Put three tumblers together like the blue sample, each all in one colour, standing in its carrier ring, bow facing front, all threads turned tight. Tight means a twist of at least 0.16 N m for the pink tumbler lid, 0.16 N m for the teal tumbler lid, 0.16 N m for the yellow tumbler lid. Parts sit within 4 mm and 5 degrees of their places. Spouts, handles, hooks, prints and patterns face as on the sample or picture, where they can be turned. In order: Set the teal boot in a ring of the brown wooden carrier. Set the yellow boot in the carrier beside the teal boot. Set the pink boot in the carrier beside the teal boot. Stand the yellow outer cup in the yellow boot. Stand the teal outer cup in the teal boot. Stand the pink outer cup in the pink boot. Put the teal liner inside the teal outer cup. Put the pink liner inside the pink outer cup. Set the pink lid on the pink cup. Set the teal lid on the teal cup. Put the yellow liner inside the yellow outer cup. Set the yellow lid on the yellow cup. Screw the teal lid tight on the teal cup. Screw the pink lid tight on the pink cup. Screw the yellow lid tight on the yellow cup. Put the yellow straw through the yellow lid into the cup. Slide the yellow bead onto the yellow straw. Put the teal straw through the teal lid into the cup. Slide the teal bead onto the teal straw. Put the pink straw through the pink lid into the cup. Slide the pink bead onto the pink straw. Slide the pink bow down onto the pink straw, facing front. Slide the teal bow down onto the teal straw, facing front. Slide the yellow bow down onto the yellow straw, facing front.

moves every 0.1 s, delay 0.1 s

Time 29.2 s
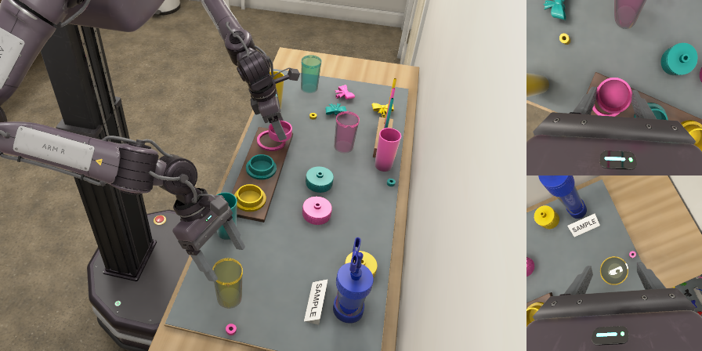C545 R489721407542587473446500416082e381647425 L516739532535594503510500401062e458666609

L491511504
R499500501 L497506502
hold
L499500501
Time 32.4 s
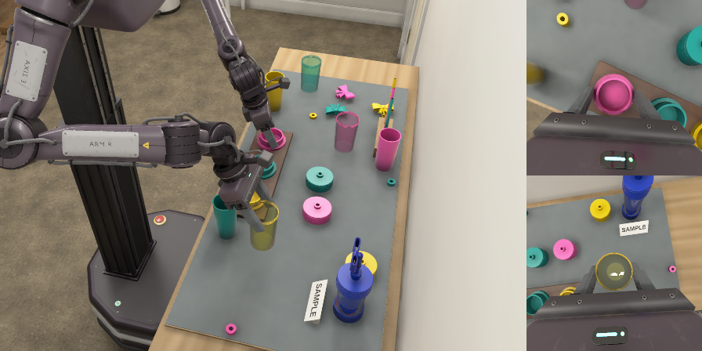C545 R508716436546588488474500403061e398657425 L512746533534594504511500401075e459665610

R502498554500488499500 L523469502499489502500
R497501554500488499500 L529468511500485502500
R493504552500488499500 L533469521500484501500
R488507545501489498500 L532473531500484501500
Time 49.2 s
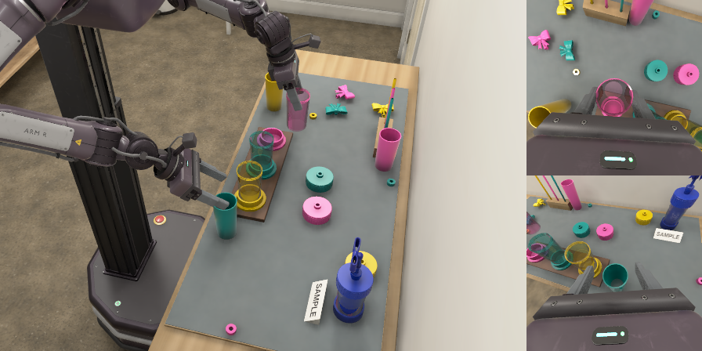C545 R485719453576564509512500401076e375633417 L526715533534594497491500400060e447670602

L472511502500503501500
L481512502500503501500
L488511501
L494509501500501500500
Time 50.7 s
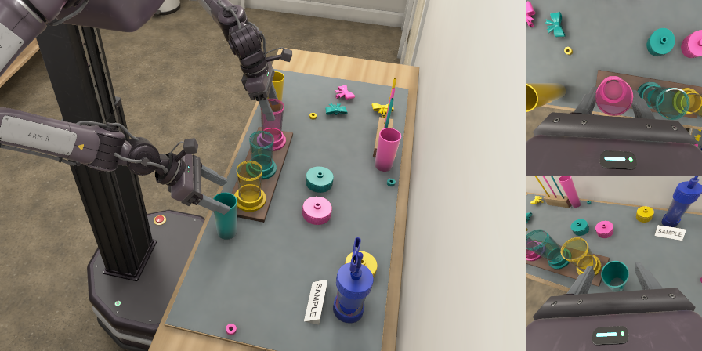C545 R485723453576564509512500401076e375635419 L512725533534594495484501401060e448665614

R499509501 L499512502
L499516502
L499517502e505499500
L498516501
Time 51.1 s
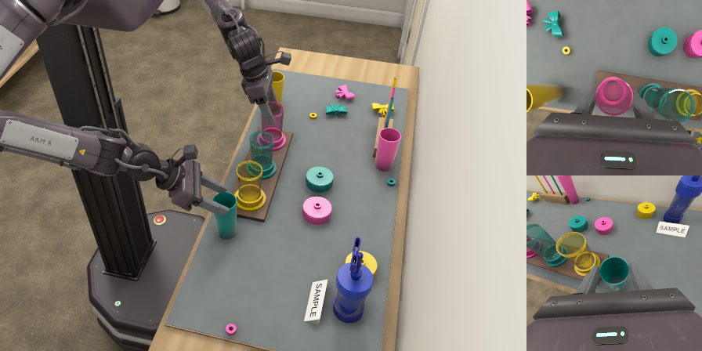C545 R485727454576564509512500401055e376638421 L512728533535594495484501401060e451664615

L498513502
hold
hold
hold
hold
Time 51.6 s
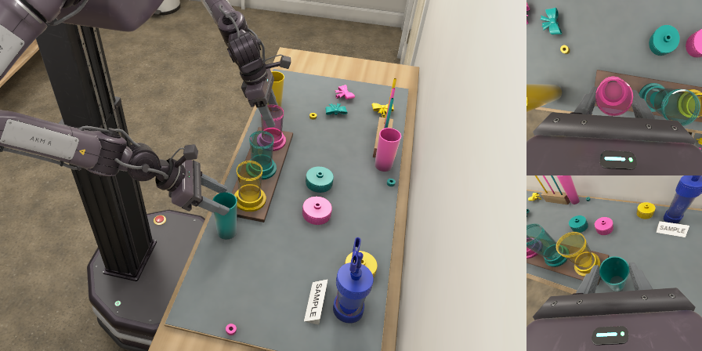C545 R485727454576564510512500401054e376638421 L512730533535594495484501401060e453664615

R501500500
hold
hold
R498492502499499500500 L499504501500500501513
R495483505499497500500 L499501501
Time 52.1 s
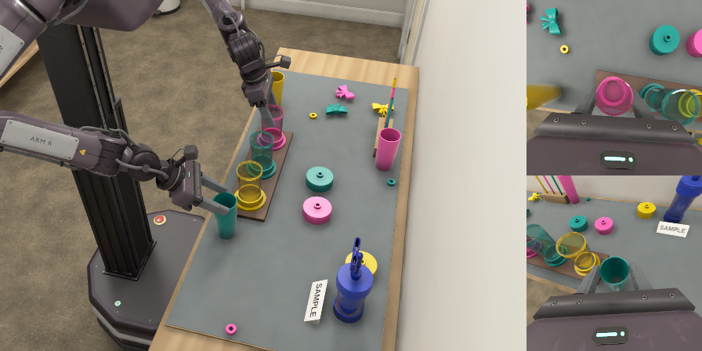C545 R485727453576564510512500401054e376638421 L512730533535594495484501401060e453664615

R489474512500493501500
R485466519500490501500
R486463528500488501500e508467477
R490464535499488501500e512475480
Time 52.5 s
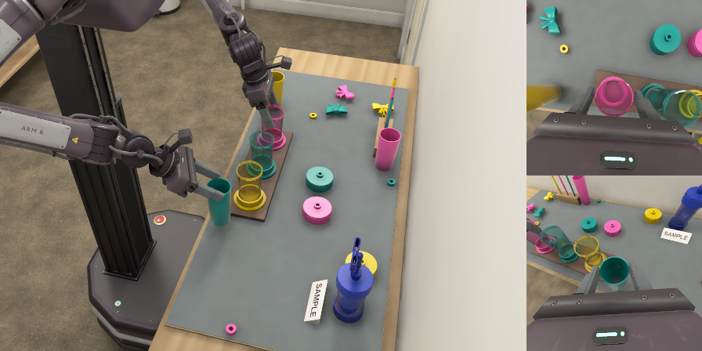C545 R481716458574565517522500402054e376627414 L512730533534594495484501401073e452664615

R496466539499488501500
R501469541500487501500 L500498501
R507472543501487500500 L499490501
R512476544501487500500 L500481501500500500503
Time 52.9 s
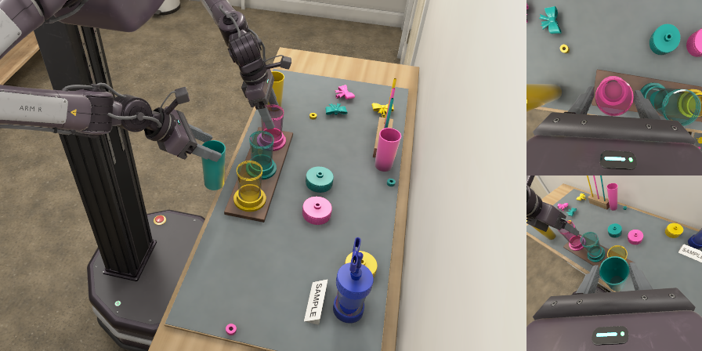C545 R478701474568567530540500408054e381620407 L512730533534594495484501401073e452664615

R516479544500487500500 L505475499501498499500
R520483543500487499500 L514472497501495498500
R526488541501487499500 L528475493501492496500
R530493537501488499500 L539480489501490495500
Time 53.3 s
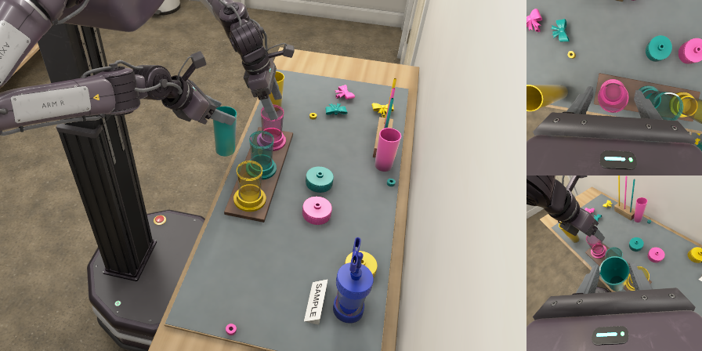C545 R485692493561567542557500418054e385636412 L515719532536593497488502401076e451666612

R532499528501489500500 L546485488502489495500
R530504518501490500500 L548489488502489495500
R523507509501493499500 L547492487501490494500
R516508503501495499500 L546493487500490494500
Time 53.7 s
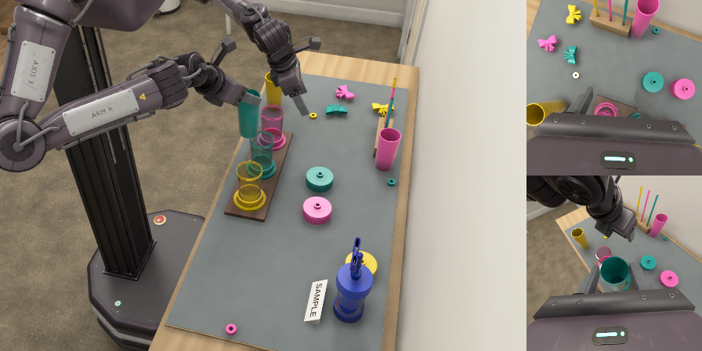C545 R499691506554566553570500429054e401654420 L535713528542591506504505400076e465668602

R510506499501496499500 L545495487500490494500
R507504498501497500500 L546497487501490493500
R504502499 L547499487501490493500
L547500487500490493500
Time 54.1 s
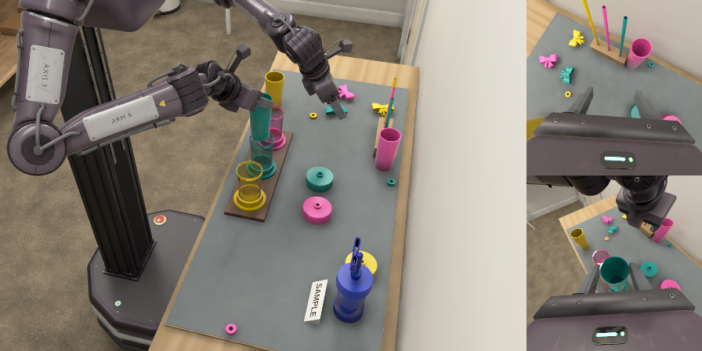C545 R504694506551564557575500433054e407657422 L556711522549586515520505402076e481664591

L547503487500491493500
L545506488500491493500
L539510489499492493500
L532512491499493494500
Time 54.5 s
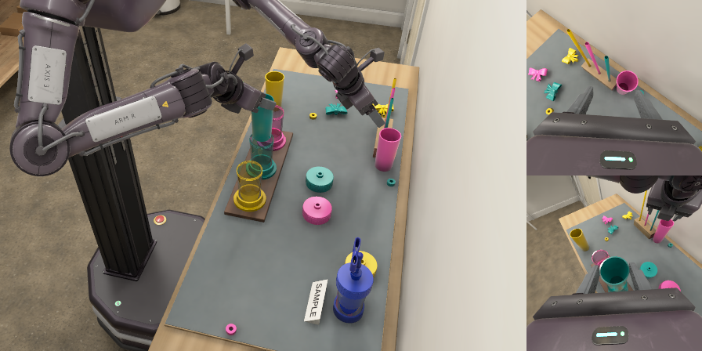C545 R505694506550564557575501434054e408657422 L577713516554581523535503407076e493657576

L520513495499495495500
L509511498499497497500
L502507500
hold
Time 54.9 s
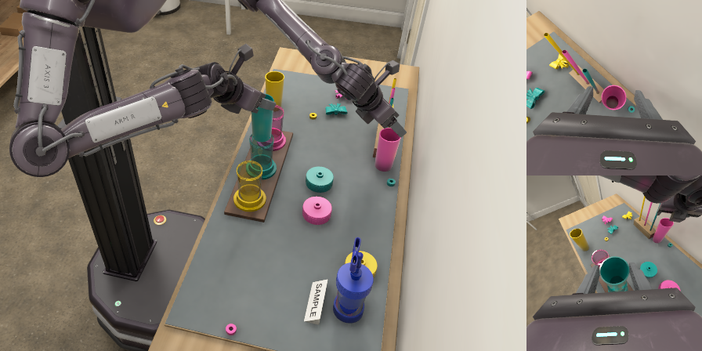C545 R505694506551564558575501434054e407657422 L588718514558577528543500410076e497651563

hold
hold
hold
hold
hold
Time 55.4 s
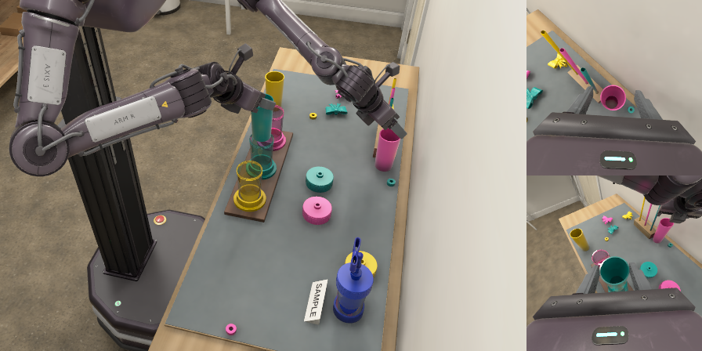C545 R505694506551564558575501434054e407657422 L588719513558577527543500410076e497651563

L498500502
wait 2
R499500501
hold
R498503501500500499500 L499503501
R498507500 L499512501
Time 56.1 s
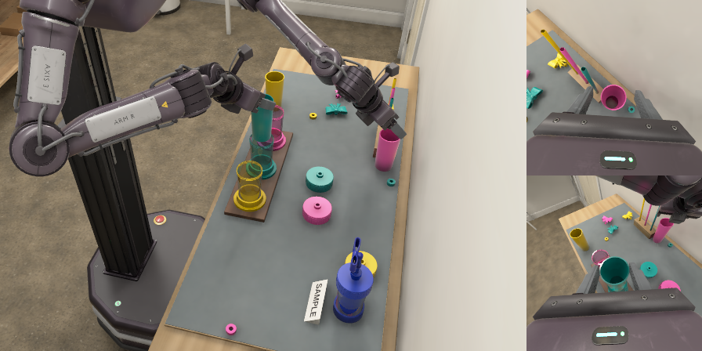C545 R505695506551564558575501434054e407657422 L588719514558577527543500410076e497651563

R499512500500500499500 L499517501500500499469
R500515501 L499516501
R499521501 L500510501500500500500
R498529501 L499504501
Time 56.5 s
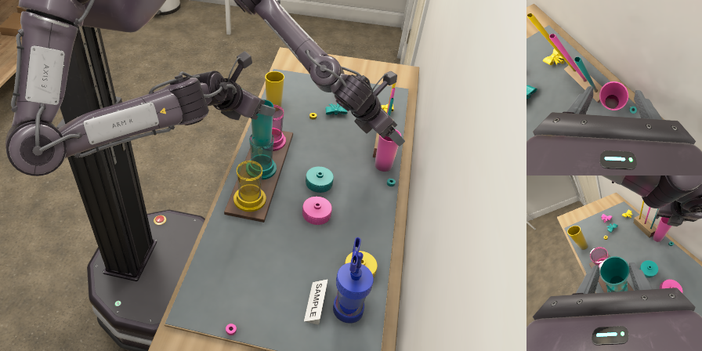C545 R505700506551563558575500434054e406657423 L588726514558576528543500410076e496651558

R499533501
R499533501
R499528501
R499520501
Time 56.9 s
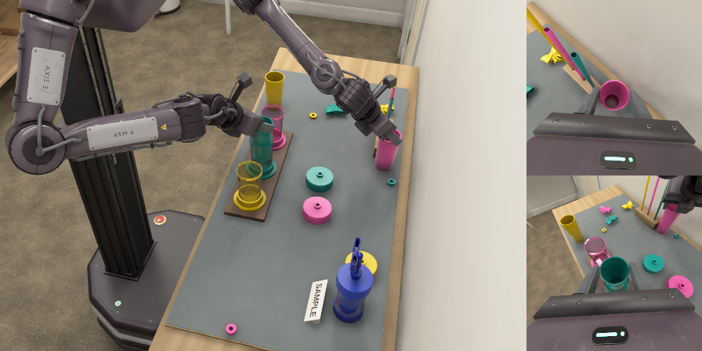C545 R505713506551563558575500434054e404659426 L588727514558577528543500410054e496650557

R499514501
R499511501
R499507501
hold
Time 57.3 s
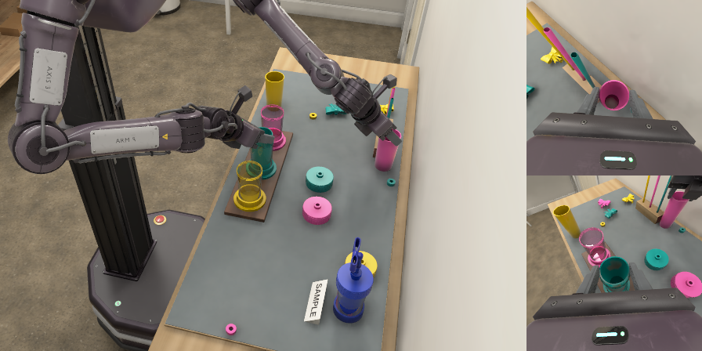C545 R505721506551563558575500433054e404661428 L588727514558577528543500410054e496650557

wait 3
L499498501
hold
hold
L499498502
hold
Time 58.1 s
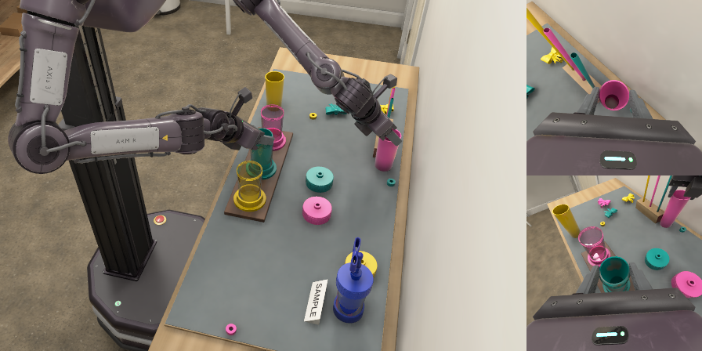C545 R505722506552563558575500433054e404661428 L588727513558577528543500410054e496650557

hold
R499501501499500500512 L498490501500502501500e504499509
L496480501500505501500
L491472504500509502500
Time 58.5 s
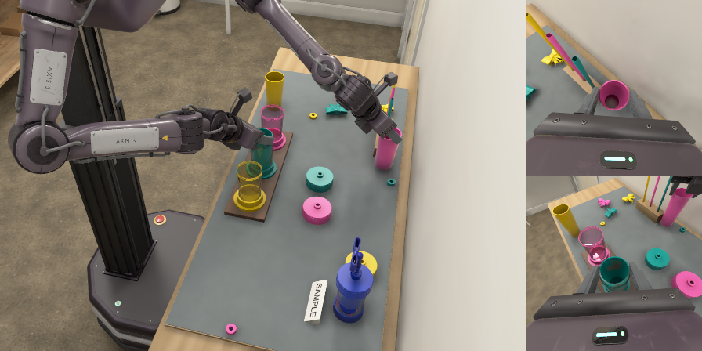C545 R505722506552563558575500433054e404661428 L588724513558577526541500409054e496650559

L484468505499512504500
L477465507499515504500
L469466510500518504500
L462470512500519503500
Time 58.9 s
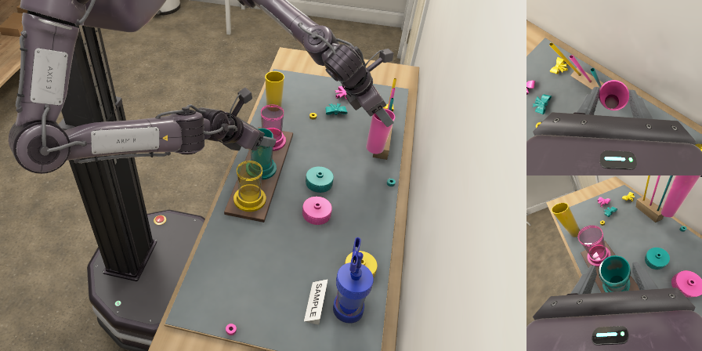C545 R505722506551564557575500433066e404661428 L580710515558580513522501402054e494656577

L458473512500519503500
R500494500 L456477512500519502500
R500486499500501501524 L455480513499519501500
R506482493498503504500 L454483514499519501500
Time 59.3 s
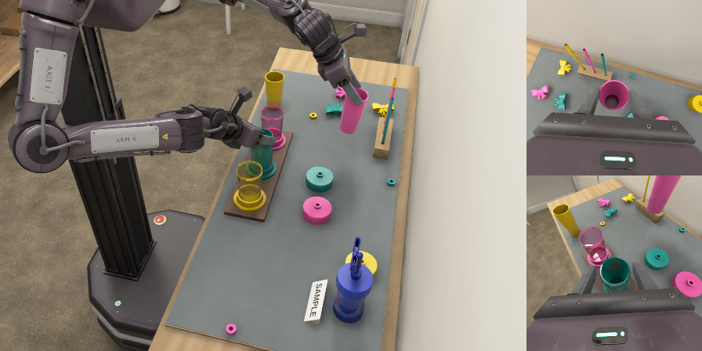C545 R505720506552564557575500433066e404661428 L561699520557582496492500400054e480663593

R514482485496505507500 L454485514499519501500
R523488476495507509500 L453487513499519500500e449512510
R530497469495508510500 L452490514499519499500e447507508
R533505466494509510500 L452493515499519498500e444504507
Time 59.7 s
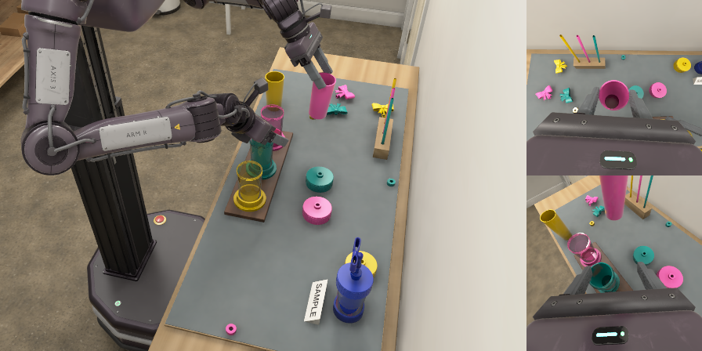C545 R512714498549573549568503427090e410661426 L541692525553582478464499407054e458670600

R533510466493510510500 L451495514498519498500e446498510
R531514467493510510500 L454498513498518498500e457490520
R529518467493510510500 L460501512498515498500e468483531
R528524469493511510500 L469505509499512498500e477480533
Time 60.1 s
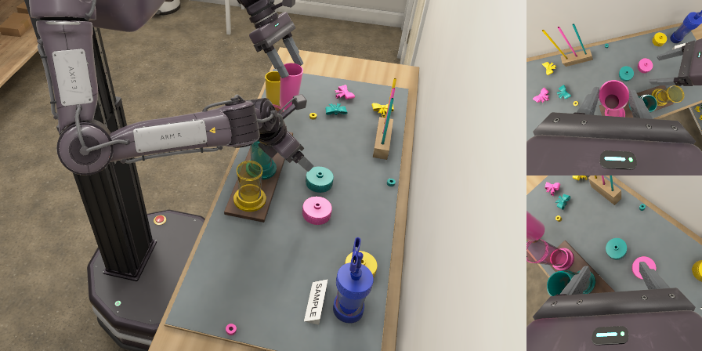C545 R528720483543584534556505417090e425663429 L521690530548579462439499420054e436668607

R526528472493511509500 L477507506499509498500e483481528
R520531477493510508500 L484508503499507498500
R513532482494509507500 L490509502499505498500
R508527488495508505500 L494506501499503499500
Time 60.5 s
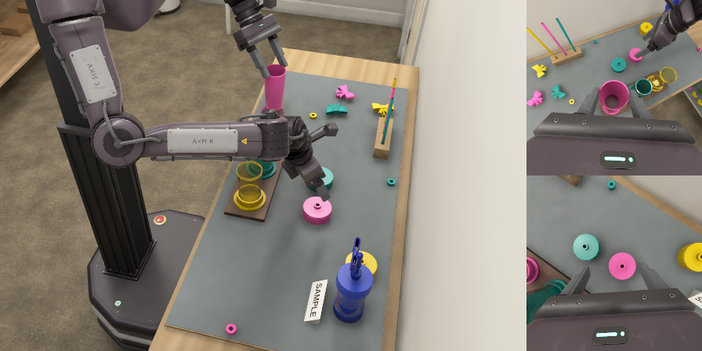C545 R538733472535592519542503409090e439663434 L512693533545577455429500429054e427659619

R502520494496505503500
R499511498497503501500 L498500500
hold
hold
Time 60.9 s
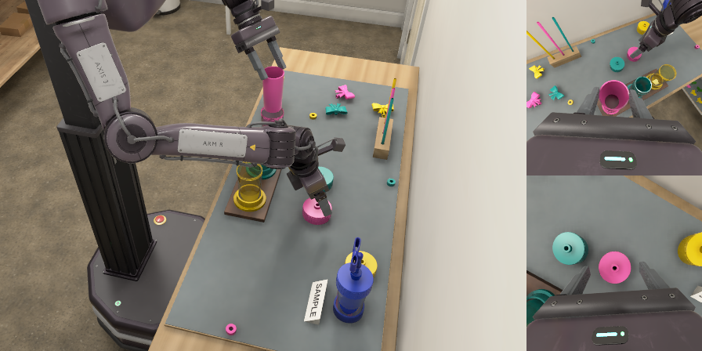C545 R540741469532594512535500406090e444663437 L512694533545577454428500430054e426658621

L499500500
hold
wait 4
R499499499 L498500499
hold
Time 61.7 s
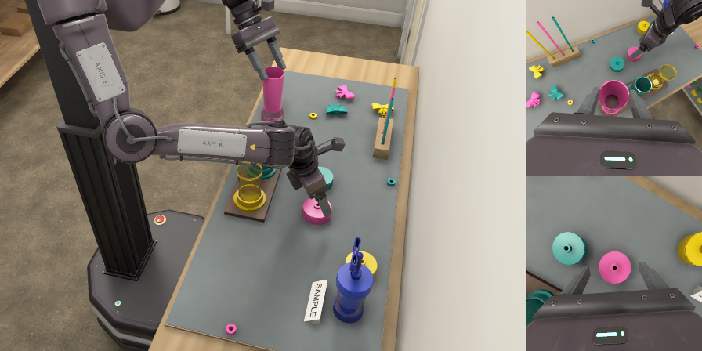C545 R540740469532594511535499406090e443663437 L512694533545577454428500430054e426658621

hold
R499500500
R499506500 L499502500
R500513500 L499505499
R500518500 L499510499
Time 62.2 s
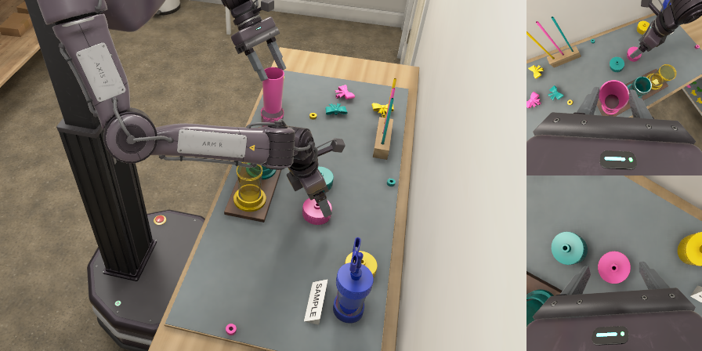C545 R540742469532594511535499406090e444663437 L511695532545577454428500430054e426658621

R500520500500500500469 L498515500
R499517500 L498523500
R498512500 L499530500
L499534500
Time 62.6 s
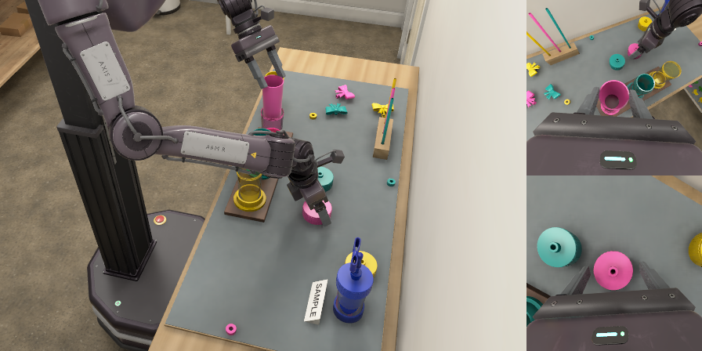C545 R540750469532594511535499406087e445663439 L511702532545577454428500430054e424657621

R499501500 L498535500
L499530500
L499522500
L499515501
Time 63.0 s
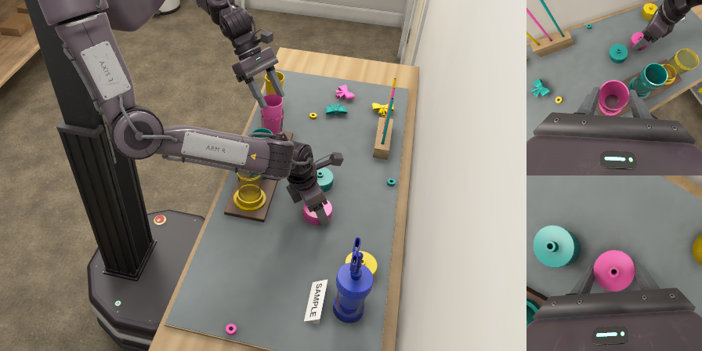C545 R540751469532594512535500406069e446663440 L511717532545576454428500430054e424658620

L499510500
L499506500
hold
hold
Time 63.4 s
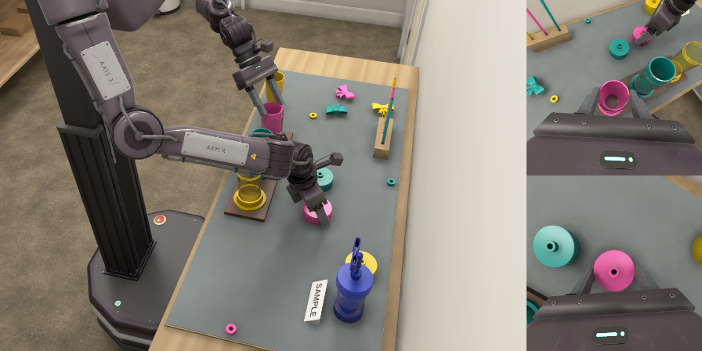C545 R540751469532594512535500406069e446663440 L511722532545576454428500430054e424659619

R499491500 L499500500500500500513
R498479502500499500500
R495466510500497500500
R492459518500496500500
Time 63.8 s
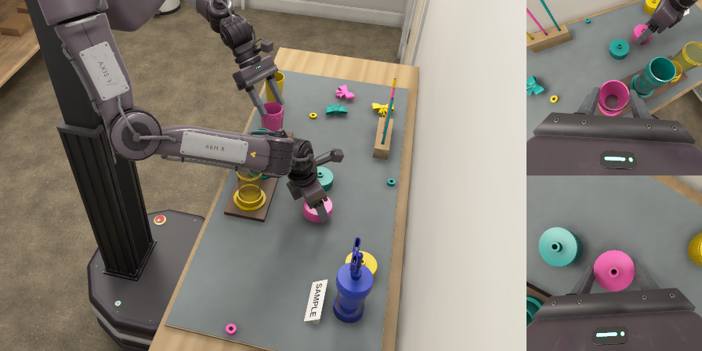C545 R540747469532594512536499407069e445663439 L511722532545576454428500430054e424659619

R489458525500496500500
R485461533500495501500
R483466539500495500500
R482471541500496500500 L499498501
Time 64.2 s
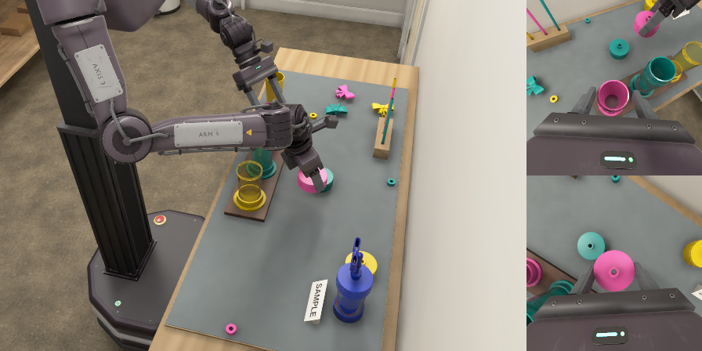C545 R535730480531594514542499409069e441665439 L511722532545577454428500430067e424659619

R481475544500495500500 L499490501500499501500
R481477545500495501500e504506521 L501482504500496501500
R480481546500495501500e505506523 L506479515501490503500
R480483547500496500500 L512480528502484504500
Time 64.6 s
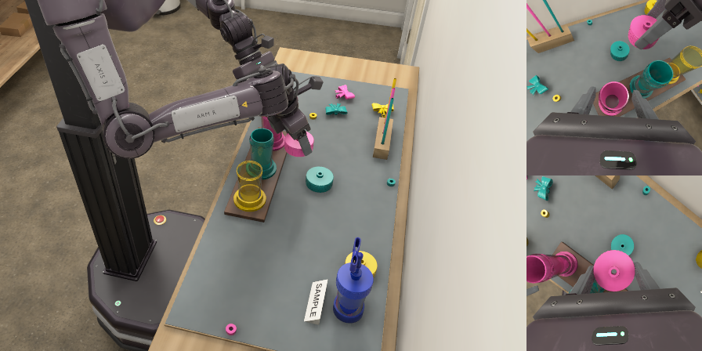C545 R527718499530594516548499412069e441668447 L512718533545577455430499428067e423658619

R480487547500496500500 L517487538502481505500
R479490547501495500500 L521493545502479504500
R481495542501495500500 L522497547502478504500
R484499535500497500500 L522500547502477503500
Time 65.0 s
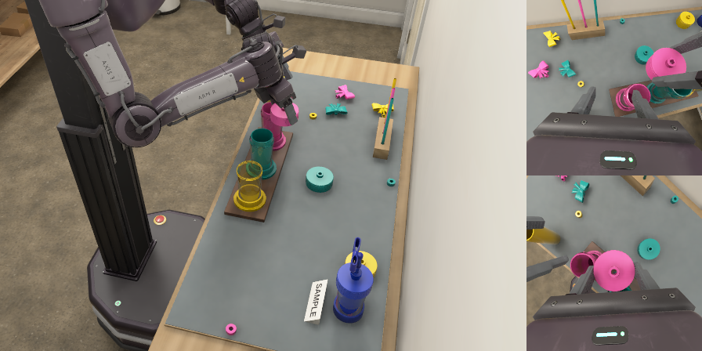C545 R518712519529594518554499416069e440670458 L519712549550581470453497412067e420657619

R488504526500498500500 L522503546502477502500
R491506518500498500500 L522504546502477501500
R494508511501498500500 L521505546502477500500
R496508506 L520506546502478499500
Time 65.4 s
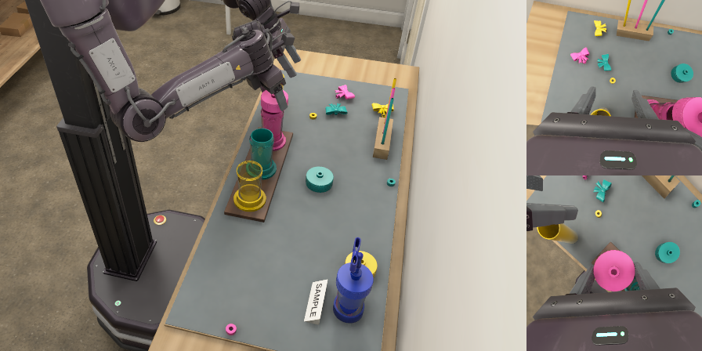C545 R512714532528594519557499418069e442670461 L529713570554584490486498401067e419659616

R498505501 L519507542502480498500
R499501500 L516506537501482498500
L511505527501487498500
L507503517501492498500
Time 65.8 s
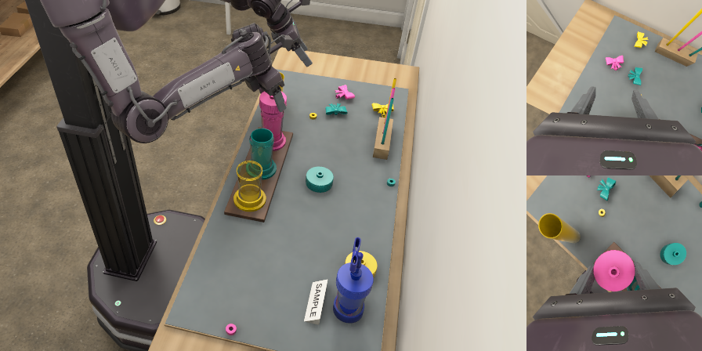C545 R512716534528594520558500419069e443670459 L537717589555583509517499401067e422660614

L503501507501496499500
hold
hold
hold
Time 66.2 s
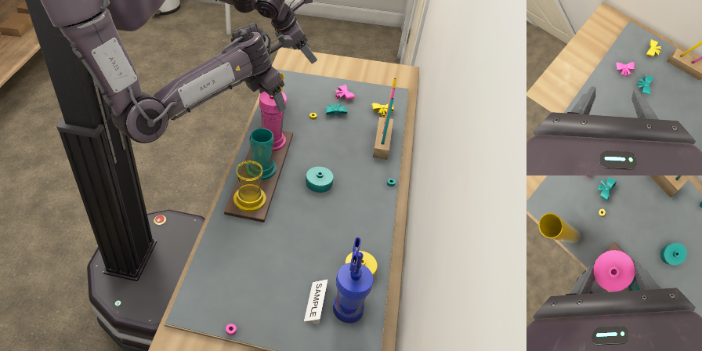C545 R512716534528594520558500419069e443670459 L539718594555582514525500403067e423661615

hold
hold
L499498499
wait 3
R498503499499500499500
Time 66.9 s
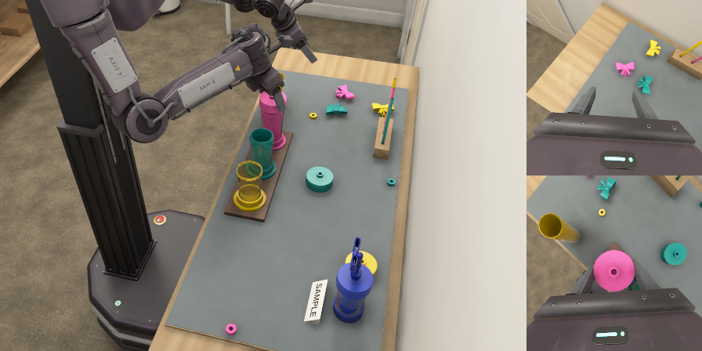C545 R512716534528594520558500419069e443670459 L539718594556582514525500403067e423661615

R498507499
R499509499
R499509500
R499509499
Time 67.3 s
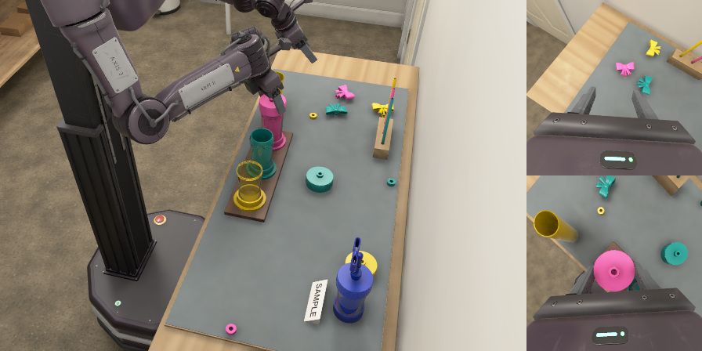C545 R511719534528594519558499419069e444669456 L539718594556582514525500403067e423661615

R499509498
R498507499500505500500
R498506499500513500500
R499503498500524500500
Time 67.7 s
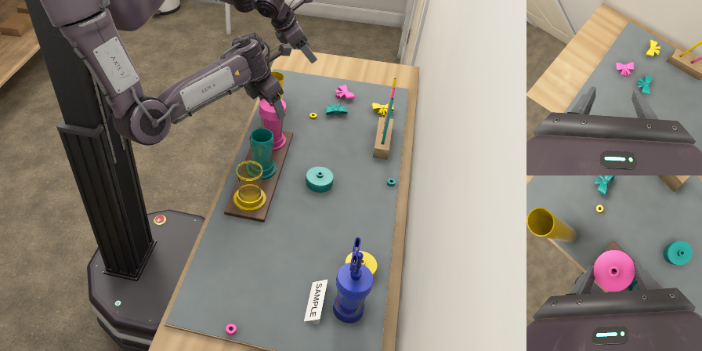C545 R512722534529594518555499417070e445668455 L539718594556582514525500403067e423661615

R499503498500533500500
R499503498500539501500
R499503498500542501500
R498503498500542501500
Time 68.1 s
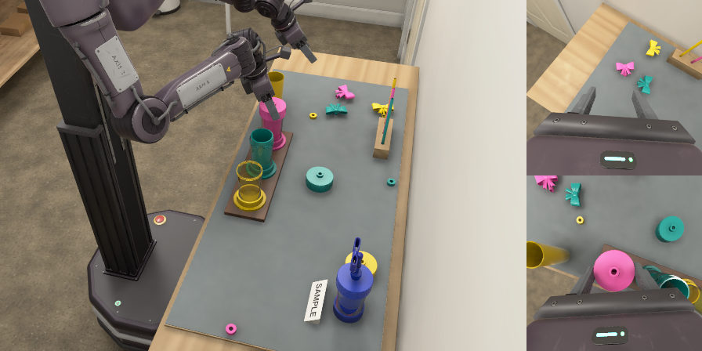C545 R512723533535594504513499401069e444669457 L539718594556582514525500403067e423661615

R498503498501542500500
R498503498501539500500
R498503498501535500500
R498502498501526500500
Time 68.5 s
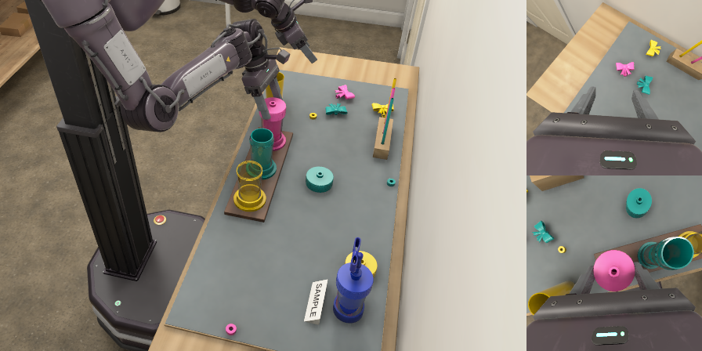C545 R512723533531594482453499412069e448668465 L539718594556582514525500403067e424661615

R498502499501517500500
R498502499501509501500
hold
hold
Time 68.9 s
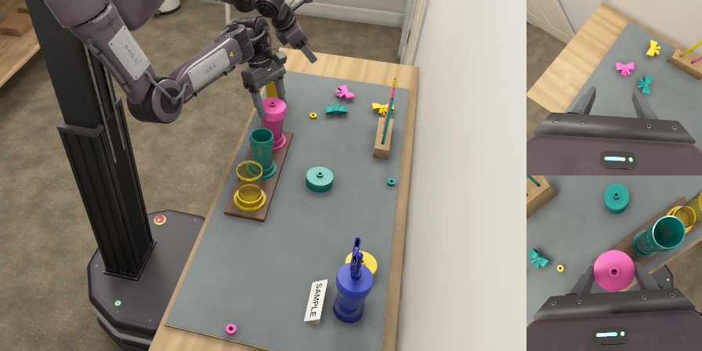C545 R511723533524594475430499428069e449668470 L539718594556582514525500403067e424661615

R499501499501500500512
R499500500
hold
L498498499500500500509
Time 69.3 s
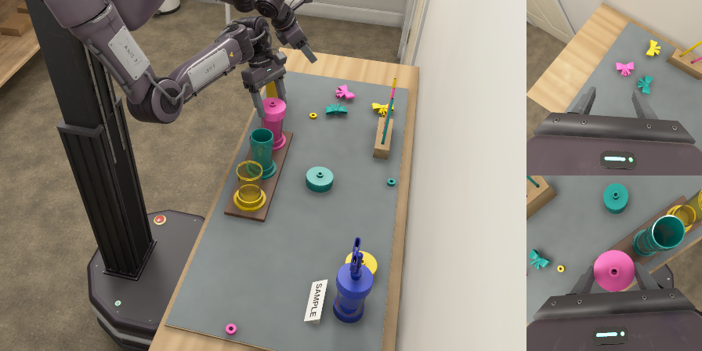C545 R511723533524594475430499428069e449668470 L539718594556582514525500403067e423661615

R499499500500500500500 L495492497500503499500
R498499499 L490486493500506499500
L478484486500510499500
R498498499 L466486479500513498500
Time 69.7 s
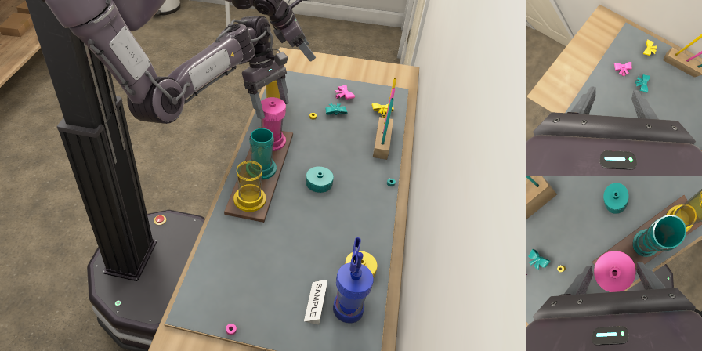C545 R512723533524594475430499429081e449668470 L537715593557581512520500402068e421660615

R498490499 L460494475499515497500
R499481499500499500500 L459502474499515496500
R504477495501492502500 L464509476500514496500
R509477488501484504509 L471515480501512497500
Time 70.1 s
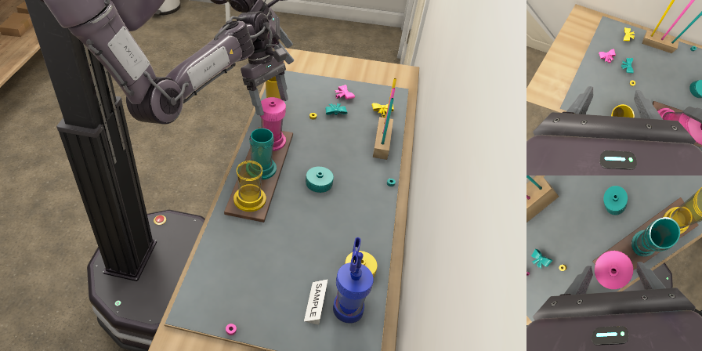C545 R511719533524594475431499428081e449668470 L522712582561579498499499400076e408649621

R516485478501477504500 L483516488501509497500
R523494471502472504500 L492513494500506498500
R526502467502470504500 L496507497
R525507467502469503500 L498502499500501500500
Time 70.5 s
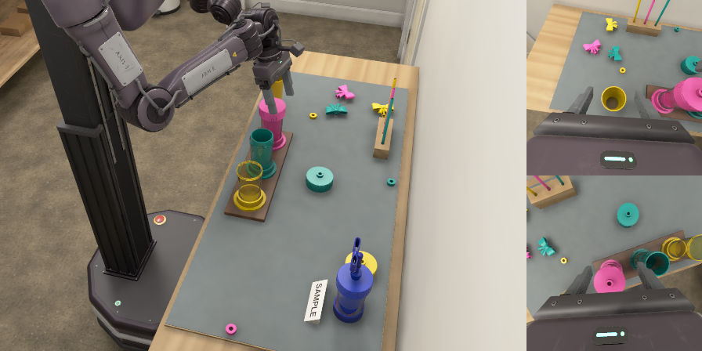C545 R519712524525596486458497409088e444670466 L514718577564576490484500401076e405644623

R524512467502468502500
R524515468502468501500e502500500
R523518470502469499500e510497494
R522522472502469498500e515494487 L499499499
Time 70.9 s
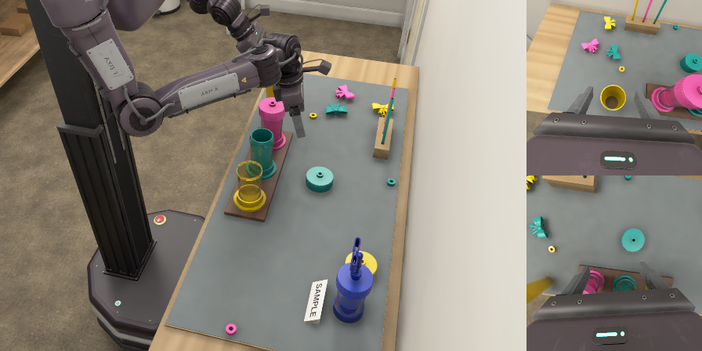C545 R530718510524597501505500400090e441671466 L513719576563577489483500401076e405644623

R520527474502469497500
R517530477502469496500
R512531483502472496500
R508529489502476496500
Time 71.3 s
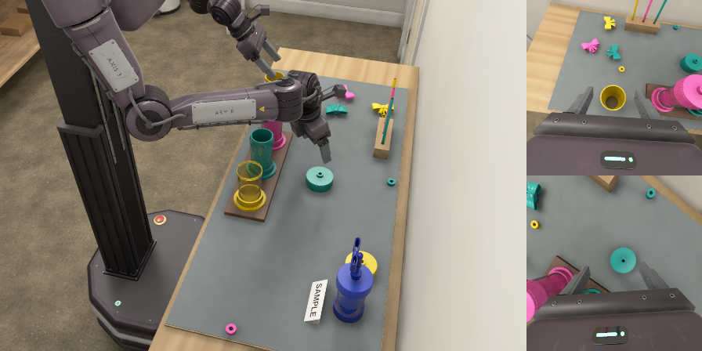C545 R540729500524596516551501414090e448668458 L513719576563577489483500401076e405644623

R503522494502482496500
R500514497501489497500
R499506500500495498500
R499501500
